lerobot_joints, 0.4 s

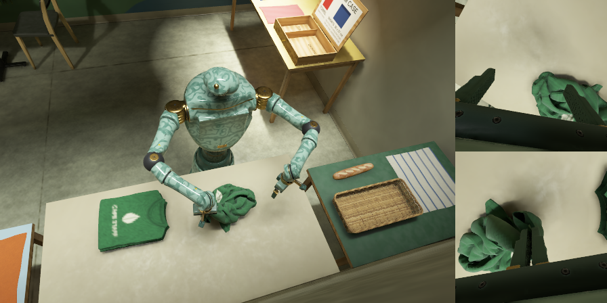R joints 102 33 -103 80 -113 97 27, 558 -204 992, 0 0 -100, -18 -98 0, 5. L joints 98 39 -88 88 -126 113 42, 533 213 1031, 0 0 -100, 49 -87 0, 110. Torso joints 342. Base. Camera 945 -298 2293, -47 20 -86, 27 96 8
{"right_j1.pos": 102.3, "right_j2.pos": 33.0, "right_j3.pos": -103.1, "right_j4.pos": 79.9, "right_j5.pos": -113.1, "right_j6.pos": 97.3, "right_j7.pos": 26.8, "right_grip.pos": 4, "left_j1.pos": 97.7, "left_j2.pos": 38.7, "left_j3.pos": -88.3, "left_j4.pos": 88.3, "left_j5.pos": -126.0, "left_j6.pos": 112.5, "left_j7.pos": 42.1, "left_grip.pos": 100, "t1.pos": 341.8, "forward.pos": 0.0, "left.pos": 0.0, "turn_left.pos": 0.0}

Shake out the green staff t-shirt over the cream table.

{"right_j1.pos": 102.8, "right_j2.pos": 33.7, "right_j3.pos": -103.4, "right_j4.pos": 79.9, "right_j5.pos": -113.0, "right_j6.pos": 97.8, "right_j7.pos": 25.8, "right_grip.pos": 4, "left_j1.pos": 97.8, "left_j2.pos": 38.7, "left_j3.pos": -88.4, "left_j4.pos": 88.4, "left_j5.pos": -126.1, "left_j6.pos": 112.5, "left_j7.pos": 42.1, "left_grip.pos": 100, "t1.pos": 341.8, "forward.pos": 0.2, "left.pos": 0.0, "turn_left.pos": 0.0}
